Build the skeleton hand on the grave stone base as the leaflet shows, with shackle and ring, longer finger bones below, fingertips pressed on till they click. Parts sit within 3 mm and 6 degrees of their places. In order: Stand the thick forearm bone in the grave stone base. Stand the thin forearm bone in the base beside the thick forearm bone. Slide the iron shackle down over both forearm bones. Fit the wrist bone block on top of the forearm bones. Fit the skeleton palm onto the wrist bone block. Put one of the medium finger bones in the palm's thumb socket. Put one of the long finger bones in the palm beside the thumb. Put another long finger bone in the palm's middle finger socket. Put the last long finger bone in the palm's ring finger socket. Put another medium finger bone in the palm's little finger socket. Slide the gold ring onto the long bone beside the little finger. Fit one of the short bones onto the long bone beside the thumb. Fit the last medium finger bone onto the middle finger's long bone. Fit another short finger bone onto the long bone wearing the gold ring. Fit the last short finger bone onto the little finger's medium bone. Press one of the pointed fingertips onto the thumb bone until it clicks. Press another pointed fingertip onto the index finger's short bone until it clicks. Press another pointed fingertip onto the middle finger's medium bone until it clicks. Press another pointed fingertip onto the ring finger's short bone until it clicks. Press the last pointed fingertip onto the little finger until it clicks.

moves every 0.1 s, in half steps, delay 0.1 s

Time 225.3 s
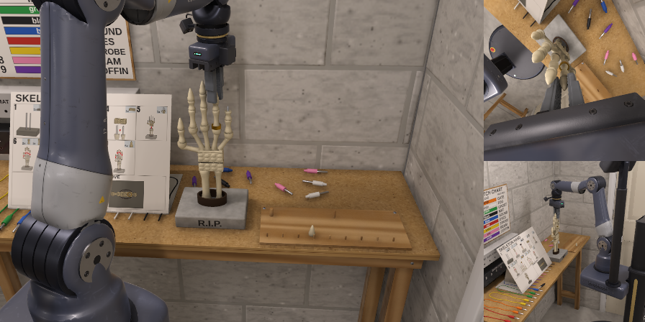C530 R487588477500600501549500587014e450518402

hold
hold
R501504498
R501508498
R501506498
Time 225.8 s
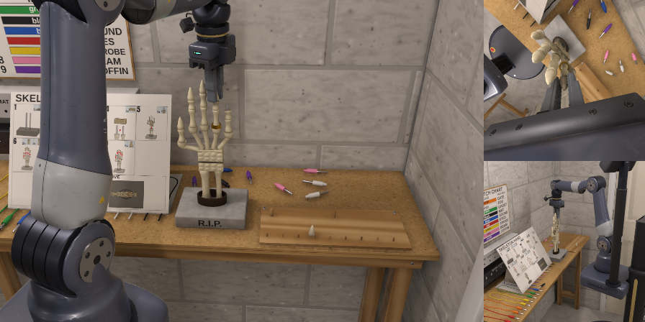C530 R487588477500600501549500587014e450518402

hold
hold
R499500497498500499511
hold
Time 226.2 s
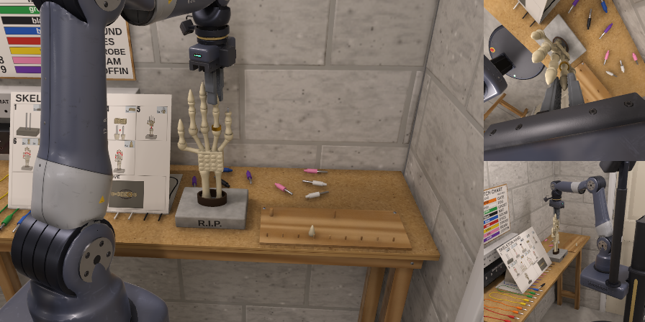C530 R487589477500600501549500587014e450518402

hold
hold
R501496498
R501484498
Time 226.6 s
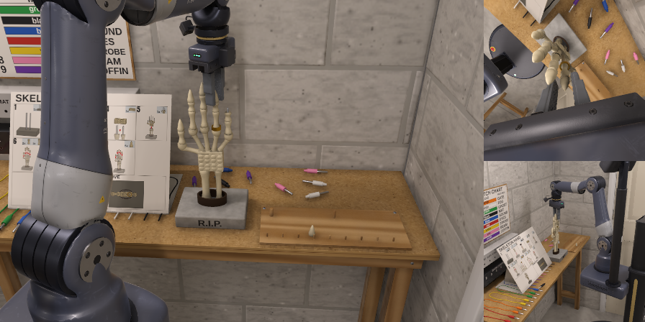C530 R487589477500600500549500587025e450519402

R503470499
R505450497502502501500
R511438493
R533452483500506500500
